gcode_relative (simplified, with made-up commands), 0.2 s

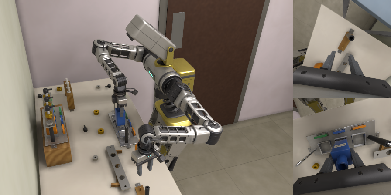R 294 10 972, 1 0 -100, 1 100 0, 48. L 318 495 1008, 0 -1 -100, 97 26 0, 42. Base. Camera 639 1317 1983, -30 -77 -56, -94 34 3

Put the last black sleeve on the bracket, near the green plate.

T1 G91 G1 X-0.2 Y0.3 Z0.0 A0.0 B0.0 C0.0 S42.6
T2 G91 G1 X2.5 Y37.3 Z-4.1
